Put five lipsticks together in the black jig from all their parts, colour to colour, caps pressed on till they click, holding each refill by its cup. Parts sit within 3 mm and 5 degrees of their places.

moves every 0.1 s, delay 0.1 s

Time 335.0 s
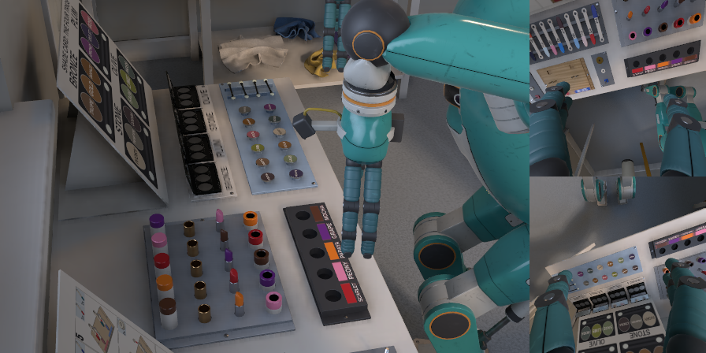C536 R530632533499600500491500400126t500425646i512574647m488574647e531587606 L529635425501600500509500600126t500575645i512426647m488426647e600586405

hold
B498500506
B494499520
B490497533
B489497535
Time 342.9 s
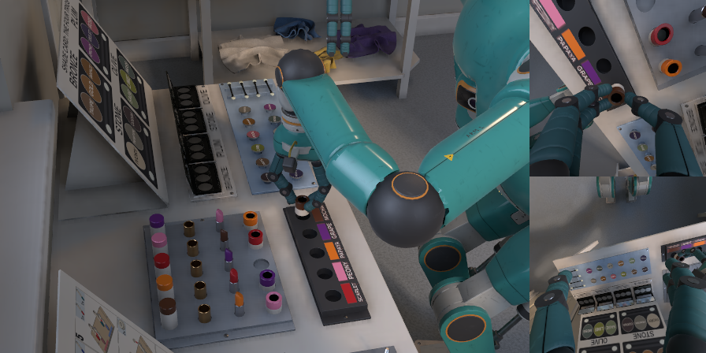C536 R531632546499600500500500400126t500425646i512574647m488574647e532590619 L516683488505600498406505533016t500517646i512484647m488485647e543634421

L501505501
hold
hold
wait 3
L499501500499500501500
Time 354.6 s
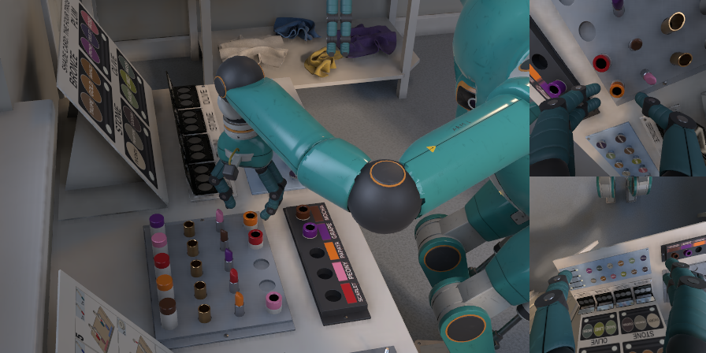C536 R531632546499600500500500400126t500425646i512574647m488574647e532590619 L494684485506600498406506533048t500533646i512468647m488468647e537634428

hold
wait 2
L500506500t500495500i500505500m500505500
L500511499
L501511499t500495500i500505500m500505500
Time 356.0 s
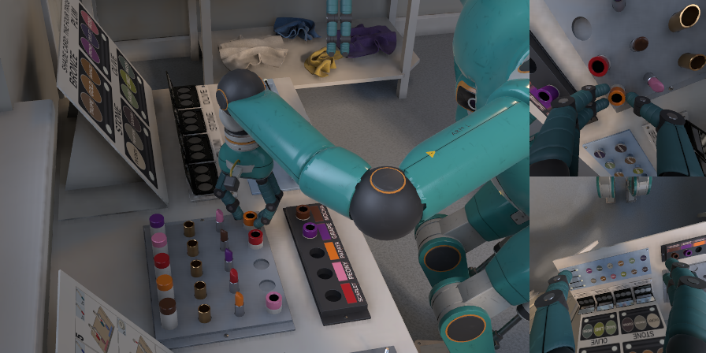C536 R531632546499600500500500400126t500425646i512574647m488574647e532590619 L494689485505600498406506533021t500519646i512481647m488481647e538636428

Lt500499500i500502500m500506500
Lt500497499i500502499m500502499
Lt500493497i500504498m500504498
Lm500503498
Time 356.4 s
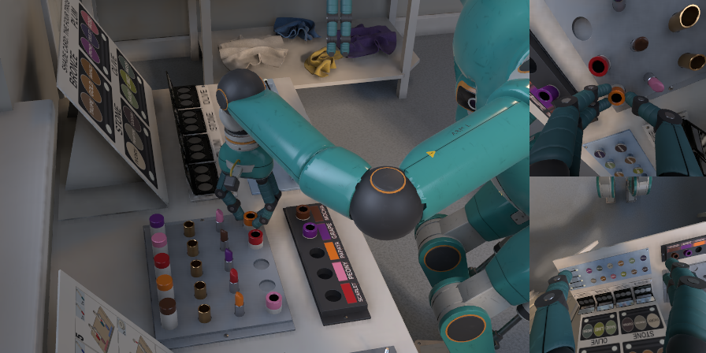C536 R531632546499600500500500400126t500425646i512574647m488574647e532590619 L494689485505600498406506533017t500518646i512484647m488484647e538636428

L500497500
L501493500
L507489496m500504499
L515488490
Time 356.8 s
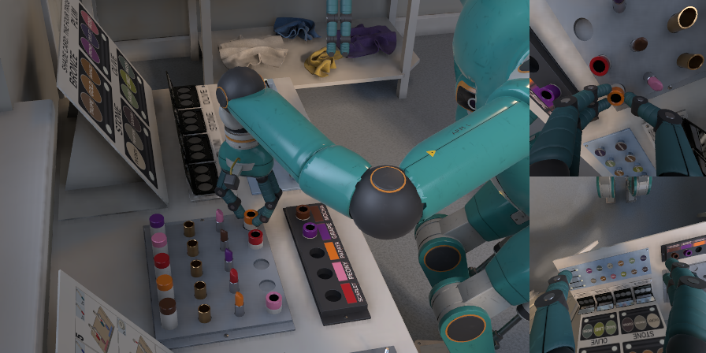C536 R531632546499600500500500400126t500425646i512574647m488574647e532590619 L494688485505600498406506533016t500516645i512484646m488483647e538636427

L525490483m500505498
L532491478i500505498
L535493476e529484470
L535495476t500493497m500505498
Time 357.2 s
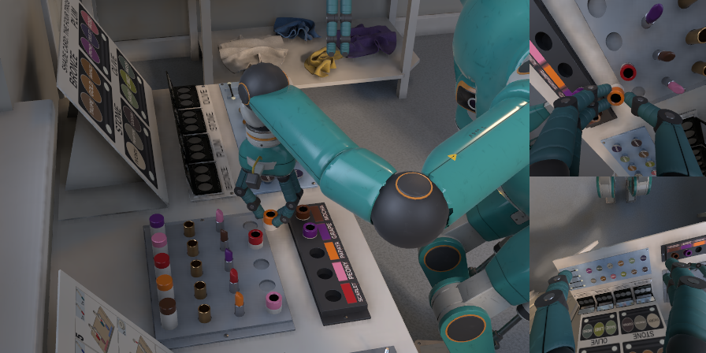C536 R531632546499600500500500400126t500425646i512574647m488574647e532590619 L504683478505600498406505533016t500516645i512484646m488484646e545632418

L532498479i500505498
L527502482
L519505487
L512506492
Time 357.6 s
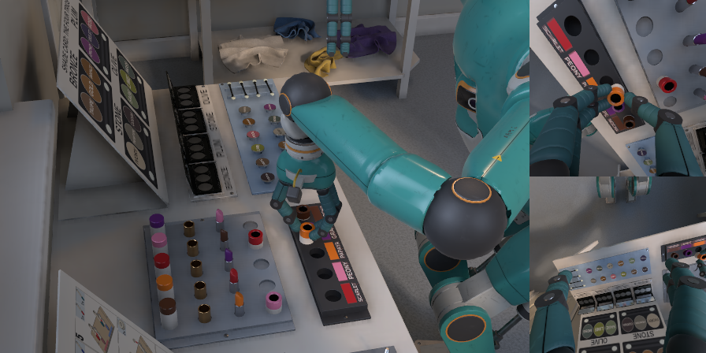C536 R531632546499600500500500400126t500425646i512574647m488574647e532590619 L518682468505600499406505533015t500516645i512484646m488484646e558626407

L505506497
L501504499
L500502500
hold
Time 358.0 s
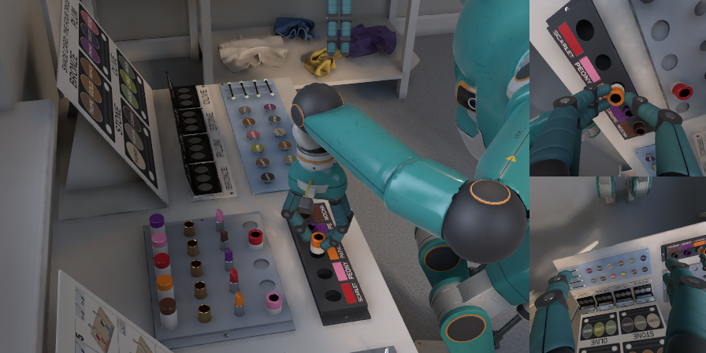C536 R531632546499600500500500400126t500425646i512574647m488574647e532590619 L521685466505600499406505533015t500516645i512484646m488484646e561625405

hold
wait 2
L499502500
L499503500
L500504500
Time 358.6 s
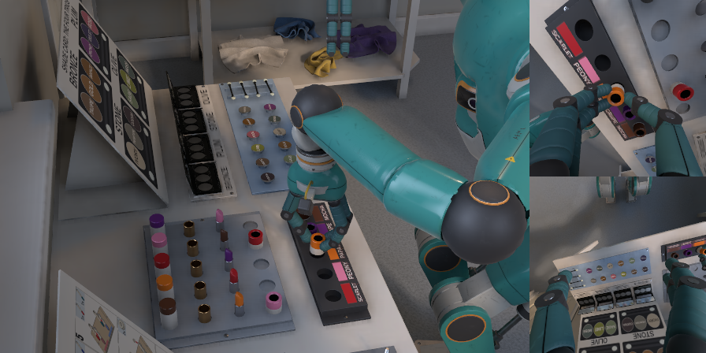C536 R531632546499600500500500400126t500425646i512574647m488574647e532590619 L521685466506600499406506533015t500516645i512484646m488484646e561625405

L500505500
L500507500
L500508500
L500507500
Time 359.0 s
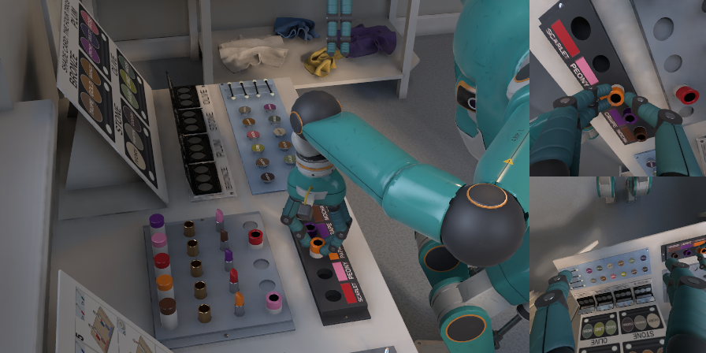C536 R531632546499600500500500400126t500425646i512574647m488574647e532590619 L521687466506600499406506533015t500516645i512484646m488484646e561626405

L500505500
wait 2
Lt500495499i500504499m500505499
Lt500498500i500501500m500502500
Lt500501500i500499500m500499500
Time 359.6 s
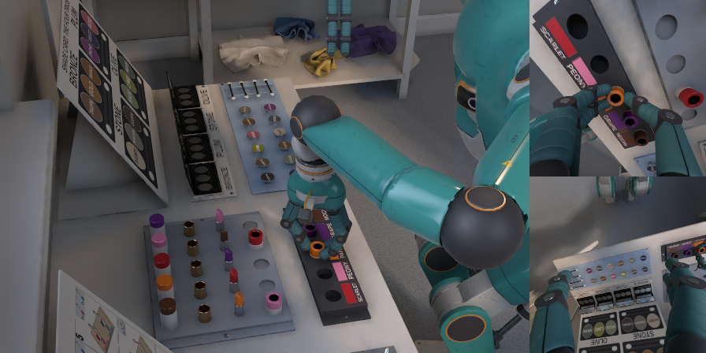C536 R531632546499600500500500400126t500425646i512574647m488574647e532590619 L521689466505600499406505533016t500516645i512483646m488483647e561627405

Lt500502500i500498500m500498500
Lt500504500i500497500m500497500
Lt500505500i500496500m500496500
Lt500515500i500488500m500488500
Lt500519500i500488500m500488500
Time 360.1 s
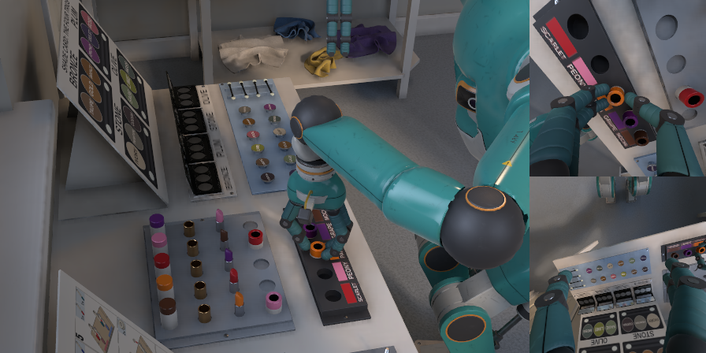C536 R531632546499600500500500400126t500425646i512574647m488574647e532590619 L521689466505600499406505533020t500518645i512481646m488481647e561627405

Lt500518500
Lt500510500
Lt500500501
L500495500t500496501
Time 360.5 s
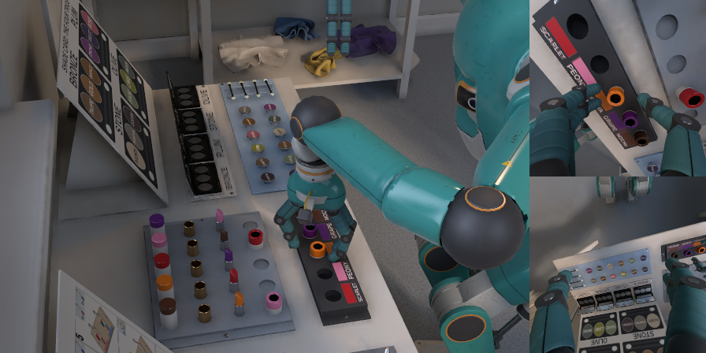C536 R531632546499600500500500400126t500425646i512574647m488574647e532590619 L521690466505600499406506533051t500537645i512469647m488469647e561627405

L499490498t500495501
L495488492t500497500
L490488485
L485489475
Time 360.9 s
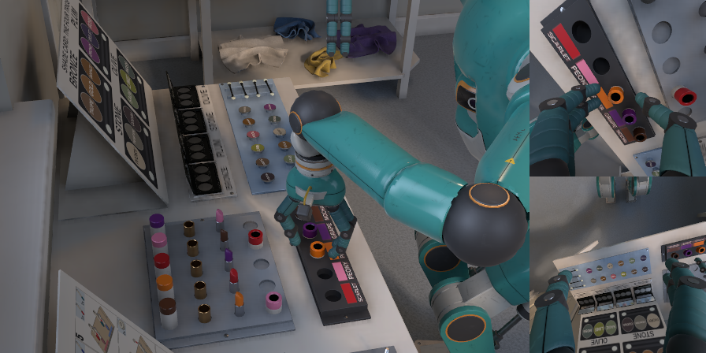C536 R531632546499600500500500400126t500425646i512574647m488574647e532590619 L521687465505600499406506533049t500534646i512468647m488468647e562625405

L480491467
L478493464
L478495463
L480499467499500501500
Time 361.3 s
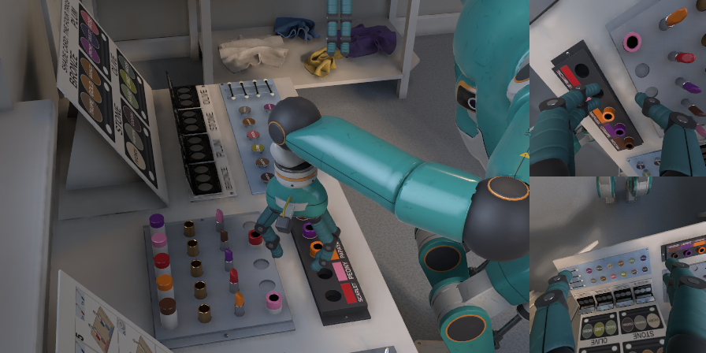C536 R531632546499600500500500400126t500425646i512574647m488574647e532590619 L512682451506600499406506533048t500533646i512468647m488468647e565622403

L484502472
L489504481
L493506488
L496506494
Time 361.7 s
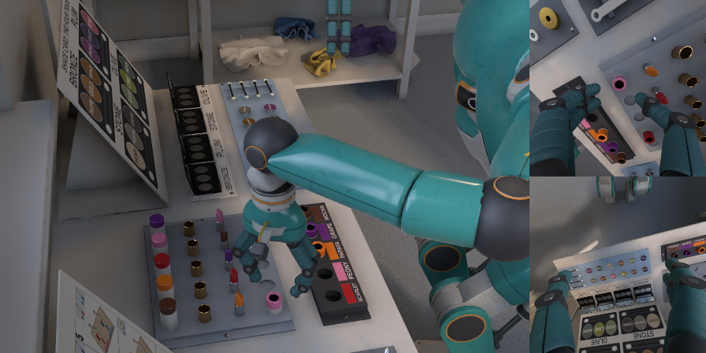C536 R531632546499600500500500400126t500425646i512574647m488574647e532590619 L505682440505600499406505533048t500533646i512468647m488468647e566622402

L499504499
hold
hold
L500500500
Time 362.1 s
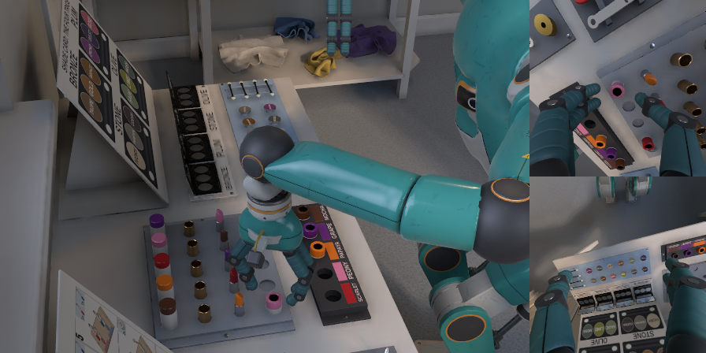C536 R531632546499600500500500400126t500425646i512574647m488574647e532590619 L504684438505600498406505533048t500533646i512468647m488468647e566622402

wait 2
L500506500t500495500i500505500m500505500
L500511500
L500511500t500495500i500505500m500505500
L500509500t500495500i500505500m500506500
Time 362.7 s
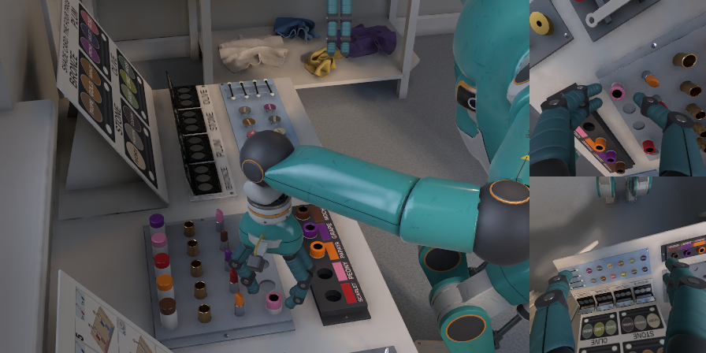C536 R531632546499600500500500400126t500425646i512574647m488574647e532590619 L504687438505600498406505533041t500530646i512471647m488471647e566623403

L500505500t500495500i500505500m500506500
L500502500t500495500i500505500m500506500
Lt500495500i500505500m500506500
Lt500495500i500505500m500506500
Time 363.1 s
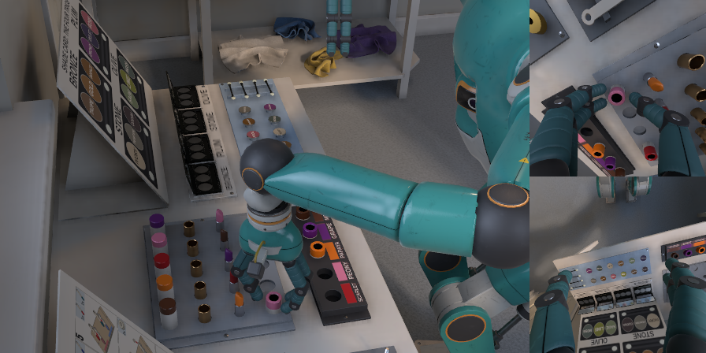C536 R531632546499600500500500400126t500425646i512574647m488574647e532590619 L504689438505600498406505533030t500524646i512477646m488478647e566624403

Lt500495500i500505500m500506500
Lt500495500i500505500m500506500
Lt500495500i500505500m500506500
Lt500500499i500505500m500501500
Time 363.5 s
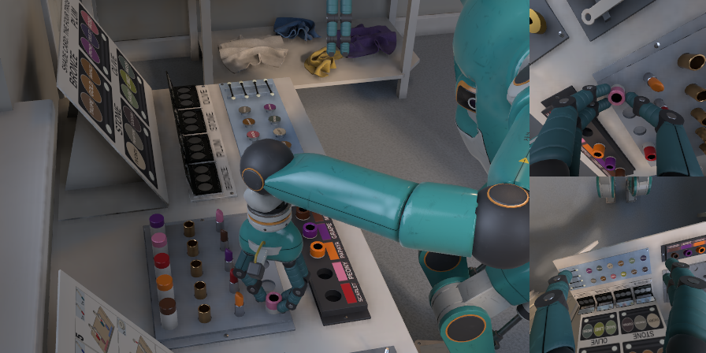C536 R531632546499600500500500400126t500425646i512574647m488574647e532590619 L504689438505600498406505533018t500518646i512483647m488484647e566624403

Lt500497498i500502499m500503498
Lt500493497i500503498m500506497
Lm500505498
L500497500m500504499
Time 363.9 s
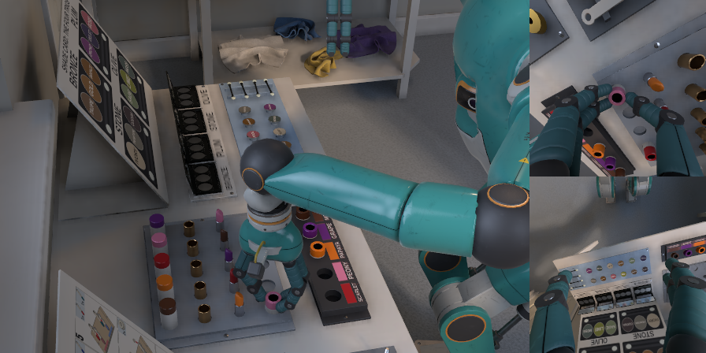C536 R531632546499600500500500400126t500425646i512574647m488574647e532590619 L504689438505600498406505533016t500518645i512484647m488486647e566624403

L501493501
L507488506i500504499
L515487513
L524488521m500505498
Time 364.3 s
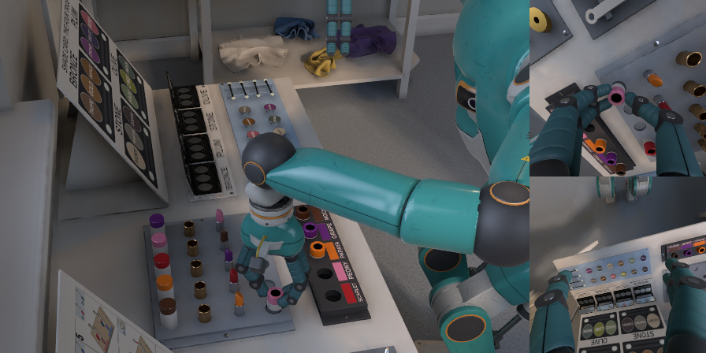C536 R531632546499600500500500400126t500425646i512574647m488574647e532590619 L505687439505600498406505533016t500517645i512484646m488485647e566623402

L531490526m500506498
L532494526e509487498
L528499523t500493498i500505498m500506498
L520503517
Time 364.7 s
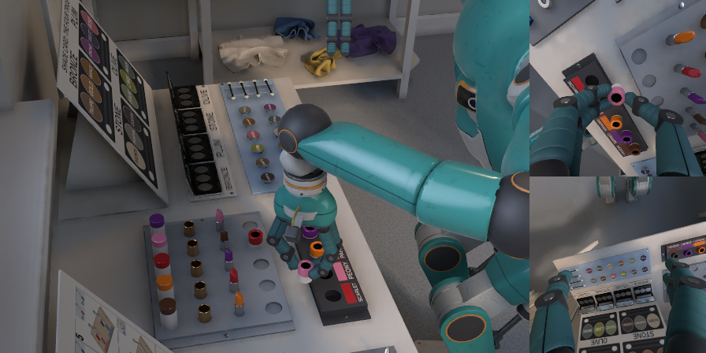C536 R531632546499600500500500400126t500425646i512574647m488574647e532590619 L517682449504600498406505533016t500517645i512484646m488486647e570618401

L512507510
L505506504
L502504501
hold
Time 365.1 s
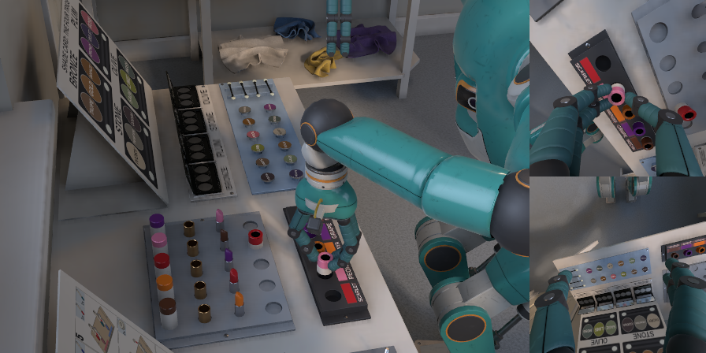C536 R531632546499600500500500400126t500425646i512574647m488574647e532590619 L524684454505600498406505533015t500517645i512484646m488486647e571617400

L500501500
hold
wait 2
L500502501
L500503501
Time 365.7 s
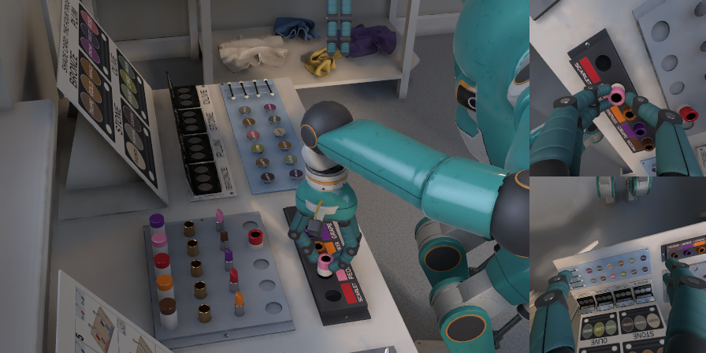C536 R531632546499600500500500400126t500425646i512574647m488574647e532590619 L524685454505600498406505533015t500517645i512484646m488486647e571618400

L500504501
L500505500
L500507500
L500508500
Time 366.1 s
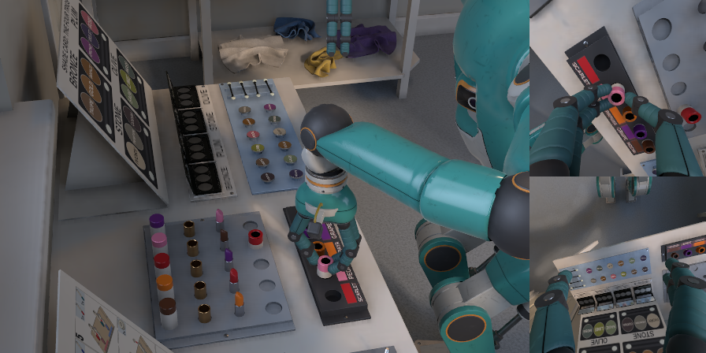C536 R531632546499600500500500400126t500425646i512574647m488574647e532590619 L524687454505600498406505533015t500517645i512484646m488486647e571619400

L500507500
L500505500
hold
hold
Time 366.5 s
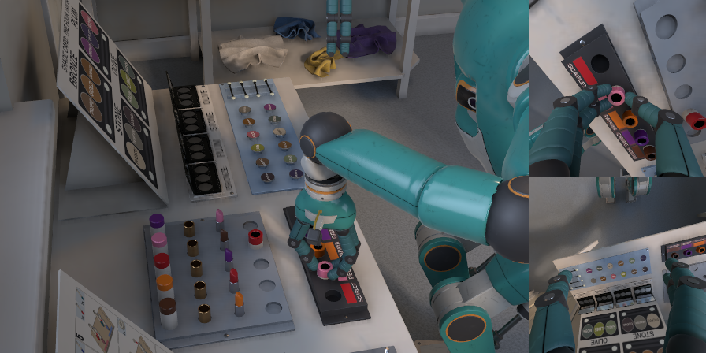C536 R531632546499600500500500400126t500425646i512574647m488574647e532590619 L524689454505600498406505533015t500517645i512484646m488485647e571620400

Lt500495498i500504499m500505498
Lt500498500i500501500m500502500
Lt500501500i500499500m500499500
Lt500502500i500498500m500498500
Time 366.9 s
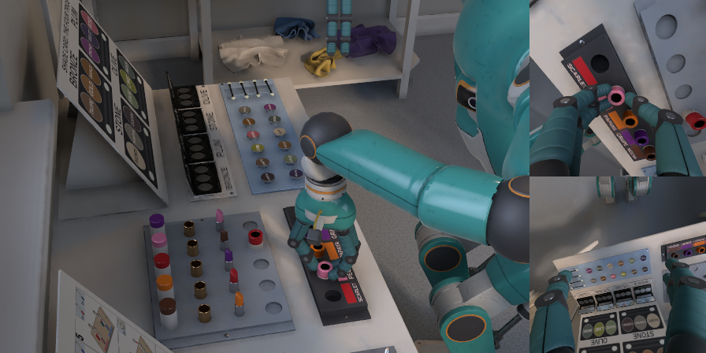C536 R531632546499600500500500400126t500425646i512574647m488574647e532590619 L524689454505600498406505533016t500517645i512483646m488485647e571620400

Lt500504500i500497500m500497500
Lt500505500i500496500m500496500
L500501500t500514500i500488500m500486499
Lt500518500i500488500m500486499
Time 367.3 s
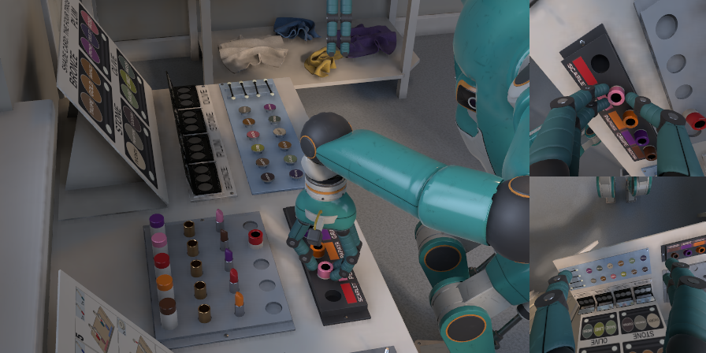C536 R531632546499600500500500400126t500425646i512574647m488574647e532590619 L524689454505600498406505533022t500520645i512480646m488482647e571620400

Lt500518500
Lt500511500m500495500
Lt500500501
L500495500t500495500
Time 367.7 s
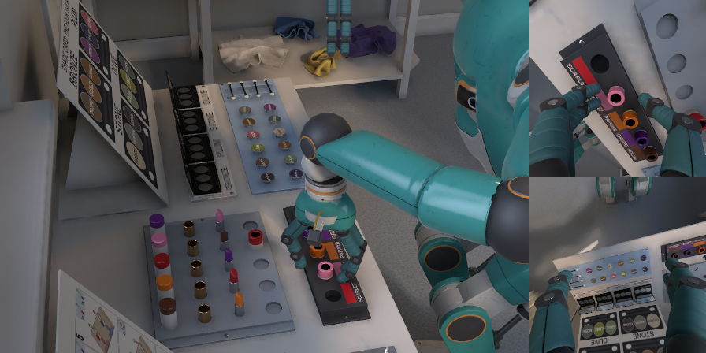C536 R531632546499600500500500400126t500425646i512574647m488574647e532590619 L524690454505600498406505533053t500539645i512469647m488469646e571620400

L499490500t500495500
L494486503t500497500
L487484508
L477486516
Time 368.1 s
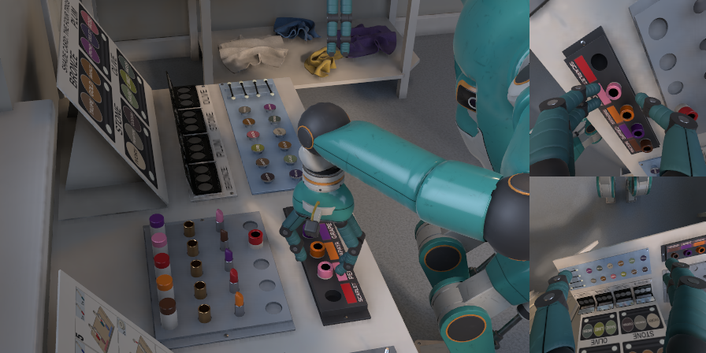C536 R531632546499600500500500400126t500425646i512574647m488574647e532590619 L522685455505600498406505533048t500533645i512468647m488468646e570619401

L468489522
L463493525
L462497525
L467501522500500500500
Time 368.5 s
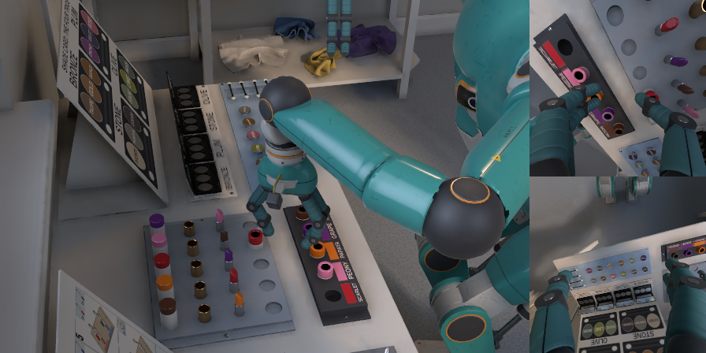C536 R531632546499600500500500400126t500425646i512574647m488574647e532590619 L508681465505600498406505533048t500533645i512468647m488468646e556626409

L473504519
L480507513
L488508508
L495506503
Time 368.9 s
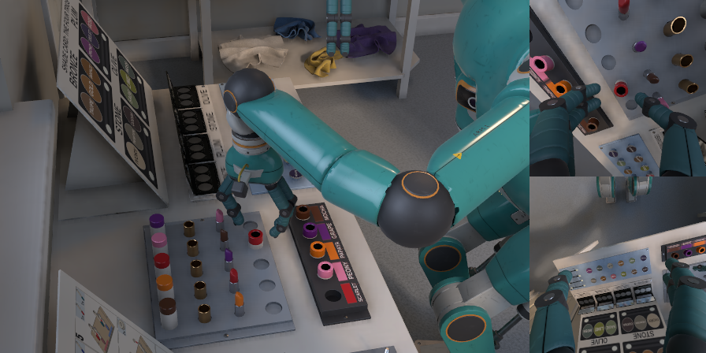C536 R531632546499600500500500400126t500425646i512574647m488574647e532590619 L498683472506600498406506533048t500533645i512468647m488468646e545631419

L499504501
hold
L500501500
hold
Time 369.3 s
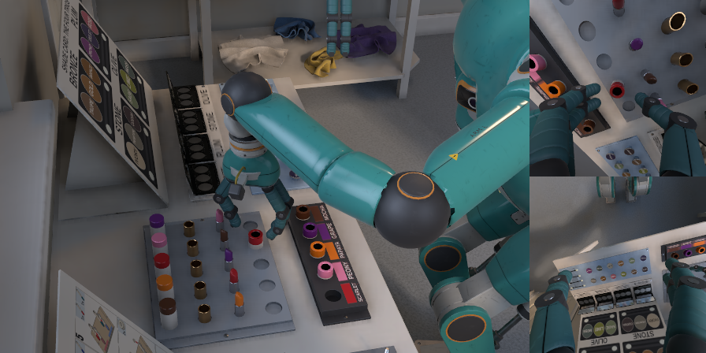C536 R531632546499600500500500400126t500425646i512574647m488574647e532590619 L496685473505600498406505533048t500533645i512468647m488468646e544632420

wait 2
L500505500t500495500i500505500m500505500
L500511500
L500512500t500495500i500505500m500505500
L500509500t500495500i500505500m500505500
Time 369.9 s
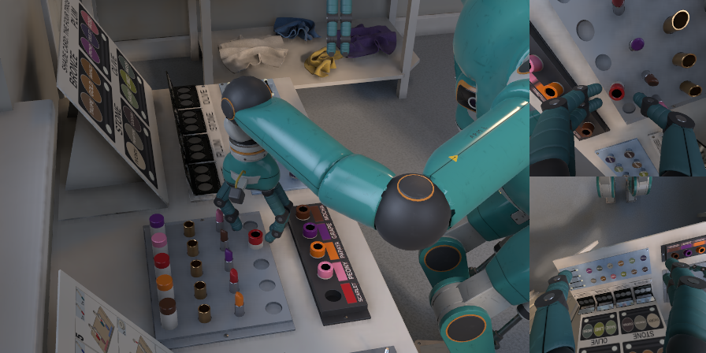C536 R531632546499600500500500400126t500425646i512574647m488574647e532590619 L496687473505600498406505533041t500530645i512471647m488471646e544634420

L500505500t500495500i500505500m500505500
L500502500t500495500i500505500m500505500
Lt500495500i500505500m500505500
Lt500495500i500505500m500505500
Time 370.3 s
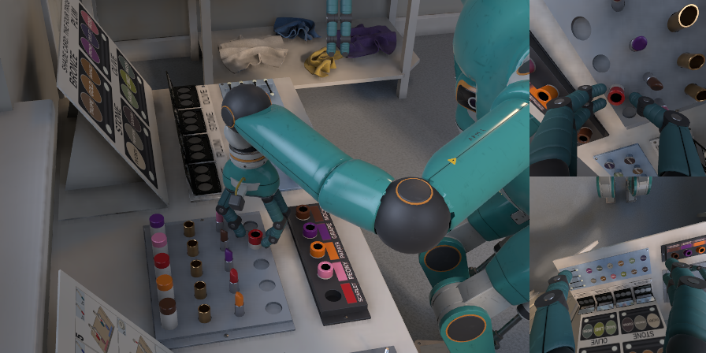C536 R531632546499600500500500400126t500425646i512574647m488574647e532590619 L496689473505600498406505533030t500524645i512477647m488477646e544635420

Lt500495500i500505500m500505500
Lt500495500i500505500m500505500
Lt500495500i500505500m500505500
Lt500501500i500501500m500505500
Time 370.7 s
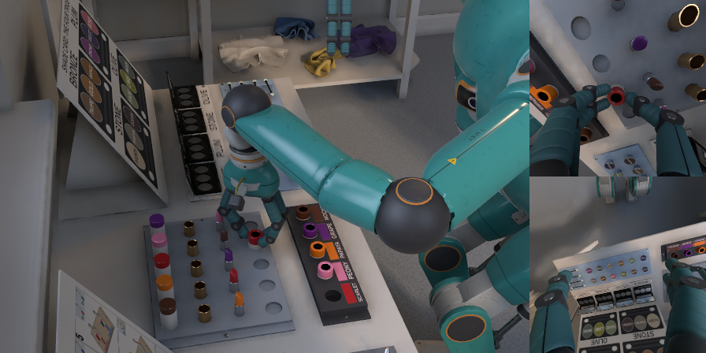C536 R531632546499600500500500400126t500425646i512574647m488574647e532590619 L496689473505600498406505533019t500518645i512482647m488483647e544635420

Lt500498499i500502499m500501499
Lt500494497i500504498m500503498
Lm500502499
L500497500t500494498
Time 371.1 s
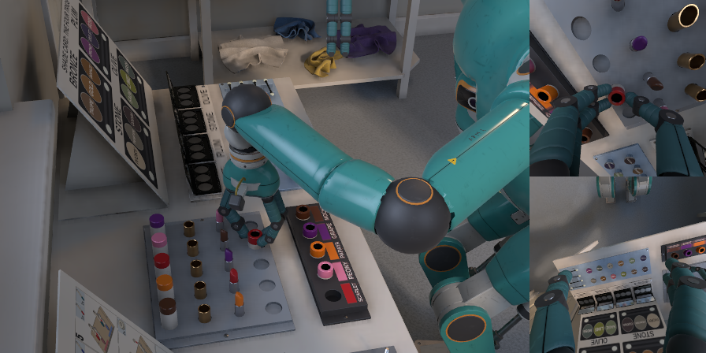C536 R531632546499600500500500400126t500425646i512574647m488574647e532590619 L496689473505600498406505533017t500518646i512484647m488484647e544635420

L501493498m500503499
L508489491
L518487483i500504499m500504499
L527487473
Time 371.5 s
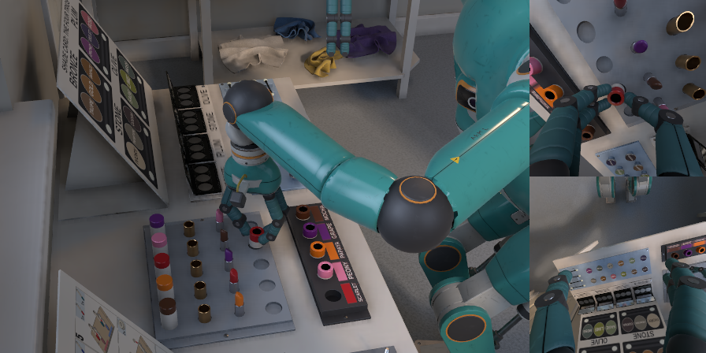C536 R531632546499600500500500400126t500425646i512574647m488574647e532590619 L498687471505600498406505533016t500517645i512483646m488484646e546633418

L534488466i500505499e538476469
L538491463
L538494462t500494498m500505498
L535498465i500505498
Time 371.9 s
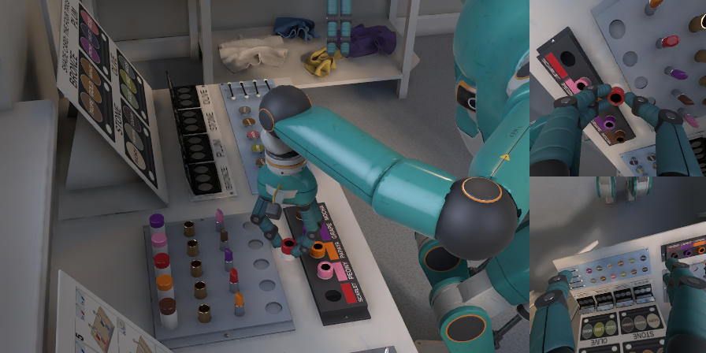C536 R531632546499600500500500400126t500425646i512574647m488574647e532590619 L512682457505600498406505533016t500517645i512484647m488484647e561623405

L531502469t500493498
L522507478i500506498
L512509487
L505508495
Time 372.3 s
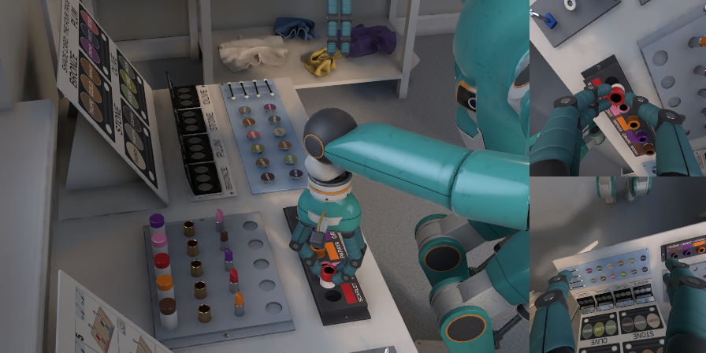C536 R531632546499600500500500400126t500425646i512574647m488574647e532590619 L525682444505600498406505533015t500517645i512484646m488485646e579611398

L501505498
hold
L500501500
hold
